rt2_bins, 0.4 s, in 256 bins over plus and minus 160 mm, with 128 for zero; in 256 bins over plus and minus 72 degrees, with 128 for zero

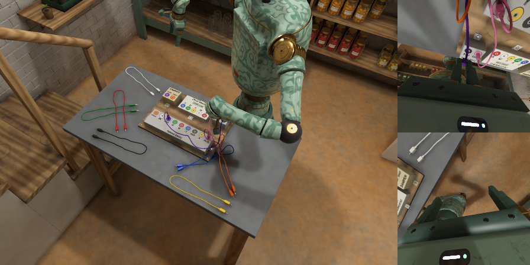R 386 -312 199, 21 -1 -98, -1 -100 1, 110. L 316 249 139, -36 -35 -86, 70 -71 -1, 11. Base. Camera 706 1003 1195, -19 -55 -81, -94 33 0

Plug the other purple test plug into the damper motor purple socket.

0 128 128 128 128 128 128 0 173 54 145 154 103 107 255 128 128 128
